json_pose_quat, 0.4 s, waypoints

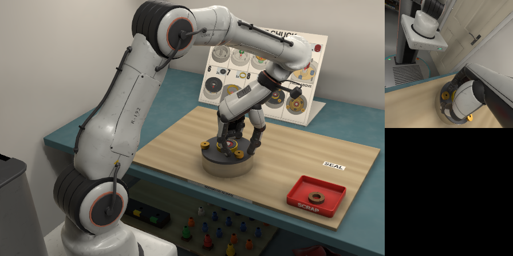R 525 -88 90, 0 1 -100, -60 80 1, 22, tips 21 36 176, 21 97 178, 9 62 100, -14 57 89, -31 56 79. Base. Camera -450 -595 776, 72 49 -49, 53 -85 -6
{"arm": {"position": [0.525, -0.088, 0.090], "rotation": [0.001, 0.317, -0.948, -0.005], "gripper": 0.022, "thumb": [0.021, 0.036, 0.176], "index": [0.021, 0.097, 0.178], "middle": [0.009, 0.062, 0.100], "ring": [-0.014, 0.057, 0.089], "little": [-0.031, 0.056, 0.079]}, "base": [0.000, 0.000, 0.000]}

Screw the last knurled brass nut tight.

{"arm": {"position": [0.524, -0.086, 0.102], "rotation": [0.001, 0.484, -0.875, 0.001], "index": [0.022, 0.097, 0.178], "middle": [0.009, 0.062, 0.104], "ring": [-0.014, 0.057, 0.094], "little": [-0.030, 0.055, 0.083]}}
